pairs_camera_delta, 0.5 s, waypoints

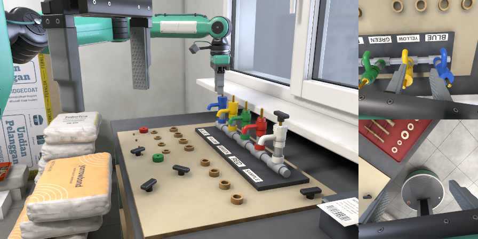R -73 -34 331, 1 96 28, -41 26 -87, 110. L 139 -105 1071, 2 96 29, -5 -29 96, 43. Base. Camera 403, -2 -96 -28

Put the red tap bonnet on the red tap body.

R: position x=+0 y=+0 z=+0 | L: position x=-172 y=+58 z=+85 rotation rx=-0.5 ry=-17.5 rz=-5.5 grip=+3 | base forward=+0 left=+0 turn_left=+0.0
